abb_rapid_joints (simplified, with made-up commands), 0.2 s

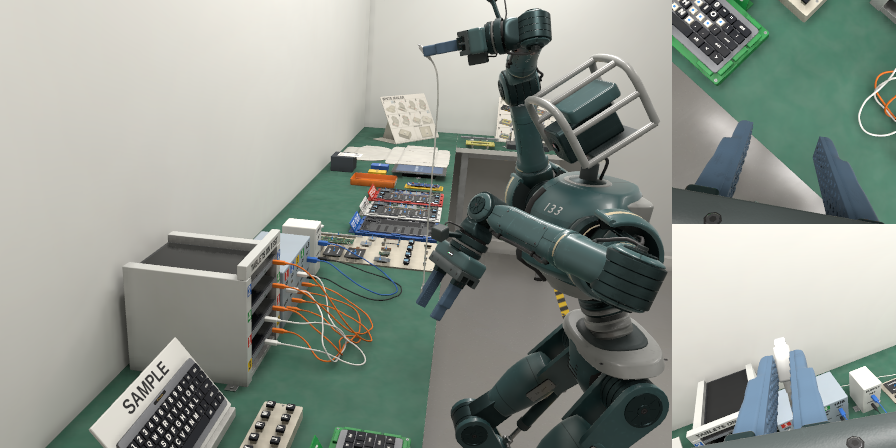R joints 160 -7 -94 58 -103 108 -110, 405 2 1482, 87 -43 -24, -44 -90 1, 11. L joints 124 66 -106 133 -100 88 -97, 412 272 1028, 47 15 -87, 30 -95 0, 50. Torso joints 341. Base. Camera 637 1349 1544, -4 -95 -31, -100 3 4
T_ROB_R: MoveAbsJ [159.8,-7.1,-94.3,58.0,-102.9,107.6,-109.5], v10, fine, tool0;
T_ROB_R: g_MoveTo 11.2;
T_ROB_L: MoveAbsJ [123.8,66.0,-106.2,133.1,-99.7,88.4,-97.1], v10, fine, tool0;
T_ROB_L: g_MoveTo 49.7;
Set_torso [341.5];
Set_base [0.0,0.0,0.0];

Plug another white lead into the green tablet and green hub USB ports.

T_ROB_R: MoveAbsJ [159.8,-7.2,-94.3,57.9,-103.0,107.6,-109.6], v100, fine, tool0;
T_ROB_R: g_MoveTo 0.0;
T_ROB_L: MoveAbsJ [123.8,66.1,-106.2,133.1,-99.8,88.3,-97.2], v150, fine, tool0;
Set_base [10.4,31.9,-1.9];
